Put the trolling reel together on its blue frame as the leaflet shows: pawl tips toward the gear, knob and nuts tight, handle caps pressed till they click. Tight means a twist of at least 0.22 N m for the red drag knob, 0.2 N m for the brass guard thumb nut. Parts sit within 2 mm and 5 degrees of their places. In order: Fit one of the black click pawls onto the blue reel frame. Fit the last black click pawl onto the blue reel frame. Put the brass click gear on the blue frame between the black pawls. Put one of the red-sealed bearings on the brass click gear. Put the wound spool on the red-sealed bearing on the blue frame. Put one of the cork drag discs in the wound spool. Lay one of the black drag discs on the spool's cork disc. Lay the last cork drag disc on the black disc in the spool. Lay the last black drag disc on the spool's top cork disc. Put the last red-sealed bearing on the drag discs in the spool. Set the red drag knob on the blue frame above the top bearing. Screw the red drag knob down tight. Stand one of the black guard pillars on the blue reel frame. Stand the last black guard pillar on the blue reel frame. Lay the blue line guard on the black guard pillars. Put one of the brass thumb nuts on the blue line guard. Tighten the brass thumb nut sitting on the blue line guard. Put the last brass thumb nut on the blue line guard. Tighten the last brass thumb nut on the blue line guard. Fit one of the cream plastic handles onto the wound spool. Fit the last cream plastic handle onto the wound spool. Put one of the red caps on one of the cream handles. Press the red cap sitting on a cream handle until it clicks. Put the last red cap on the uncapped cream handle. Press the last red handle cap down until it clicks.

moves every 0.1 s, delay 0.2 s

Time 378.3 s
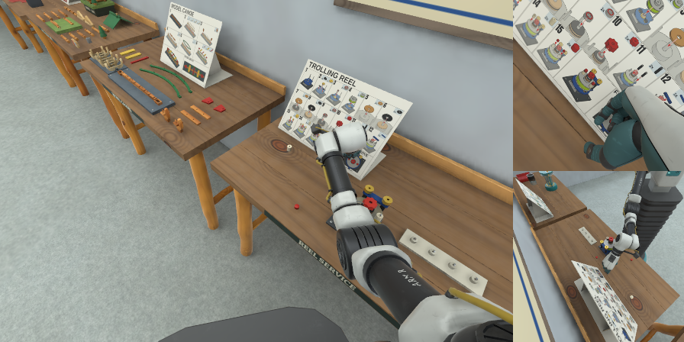C549 R572659398500600500549500587016t515526625i515569625m507544574r490540566l478539560e551614298

R498498499 B528486559
B523489549
B516492534
B508496517
hold
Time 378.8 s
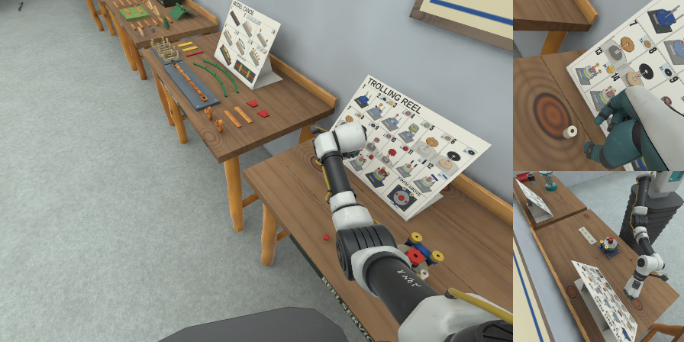C550 R571659396500600499549500587016t515526625i515569625m507544574r490540566l478539560e551615294

hold
hold
hold
hold
hold
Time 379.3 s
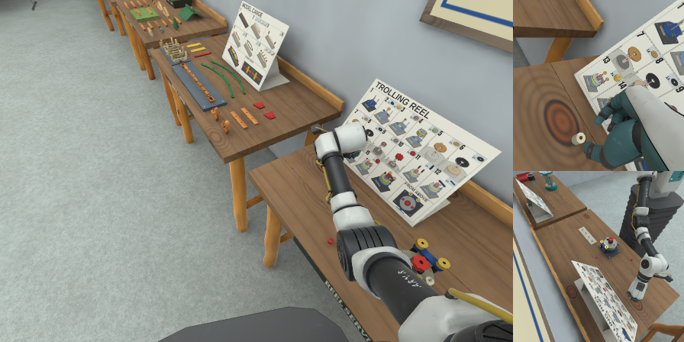C549 R572658398500600500549500587016t515526625i515569625m507544574r490540566l478539560e551615297

hold
hold
hold
hold
R499504498t500499500i500501500
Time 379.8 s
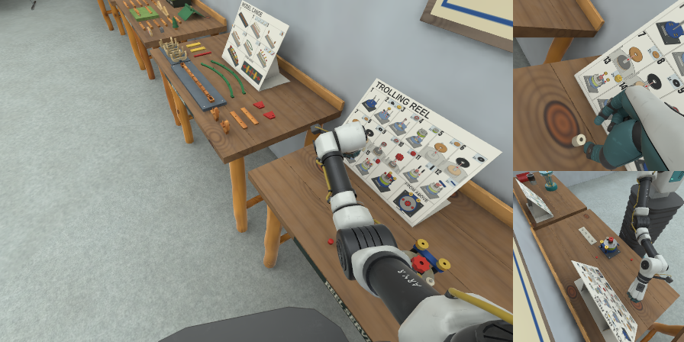C549 R572659397500600500549500587016t515526625i515569625m507544574r490540566l478539560e551615296

R499510497
R499513496
R499510497
R499505498
hold
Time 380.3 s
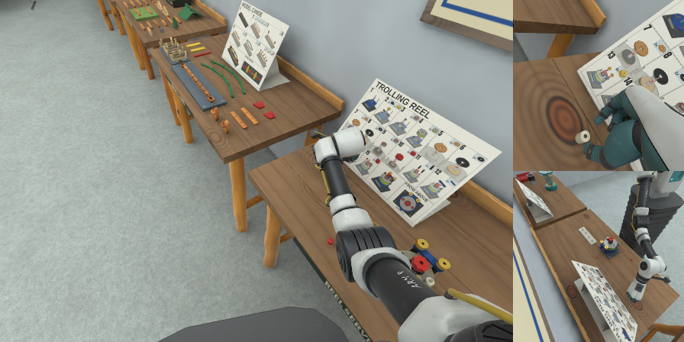C549 R572664397500600499549500587017t515525625i515569625m507544574r490540566l478539560e551615295

hold
hold
R500506499
R500513500
R500515499
R499510499501500500500
